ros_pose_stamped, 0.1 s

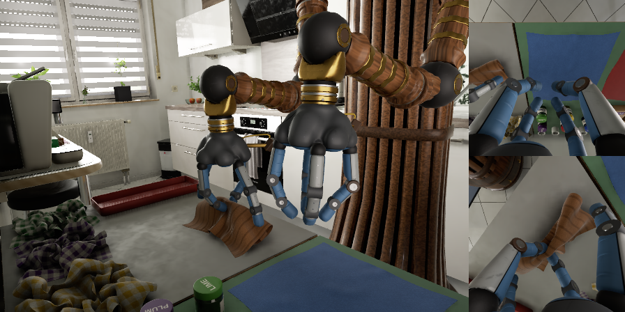R 702 -108 821, 0 0 -100, 99 -17 0, 1, tips 0 -11 175, 116 0 177, 0 10 173, -116 0 176. L 744 139 884, 13 -2 -99, -57 82 -10, 34, tips 0 27 179, 27 0 179, 0 -27 179, -26 0 179. Base. Camera 1197 411 1100, -70 -68 -22, -69 72 -5
right_pose: {position: {x: 0.7020, y: -0.1076, z: 0.8209}, orientation: {x: -0.765, y: -0.645, z: 0.000, w: 0.002}}
right_gripper: {position: 0.0012}
right_thumb: {thumb_x: 0.0000, thumb_y: -0.0112, thumb_z: 0.1751}
right_index: {index_x: 0.1158, index_y: -0.0002, index_z: 0.1771}
right_middle: {middle_x: -0.0004, middle_y: 0.0097, middle_z: 0.1734}
right_ring: {ring_x: -0.1162, ring_y: -0.0001, ring_z: 0.1765}
left_pose: {position: {x: 0.7437, y: 0.1393, z: 0.8835}, orientation: {x: -0.302, y: 0.951, z: -0.031, w: 0.060}}
left_gripper: {position: 0.0337}
left_thumb: {thumb_x: 0.0000, thumb_y: 0.0267, thumb_z: 0.1787}
left_index: {index_x: 0.0270, index_y: -0.0003, index_z: 0.1789}
left_middle: {middle_x: 0.0003, middle_y: -0.0267, middle_z: 0.1792}
left_ring: {ring_x: -0.0263, ring_y: 0.0000, ring_z: 0.1790}
base: {forward: 0.0000, left: 0.0000, turn_left: 0.000}

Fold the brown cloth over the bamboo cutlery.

right_pose: {position: {x: 0.7026, y: -0.1075, z: 0.8258}, orientation: {x: -0.765, y: -0.645, z: 0.000, w: 0.002}}
right_gripper: {position: 0.0000}
right_thumb: {thumb_x: 0.0000, thumb_y: -0.0063, thumb_z: 0.1723}
right_index: {index_x: 0.1163, index_y: -0.0002, index_z: 0.1767}
right_middle: {middle_x: -0.0003, middle_y: 0.0036, middle_z: 0.1698}
right_ring: {ring_x: -0.1165, ring_y: -0.0001, ring_z: 0.1763}
left_pose: {position: {x: 0.7438, y: 0.1394, z: 0.8834}, orientation: {x: -0.302, y: 0.951, z: -0.031, w: 0.060}}
left_gripper: {position: 0.0340}
left_thumb: {thumb_x: 0.0000, thumb_y: 0.0266, thumb_z: 0.1788}
left_index: {index_x: 0.0280, index_y: -0.0004, index_z: 0.1793}
left_middle: {middle_x: 0.0004, middle_y: -0.0269, middle_z: 0.1792}
left_ring: {ring_x: -0.0268, ring_y: -0.0005, ring_z: 0.1786}
base: {forward: -0.0002, left: 0.0000, turn_left: 0.000}
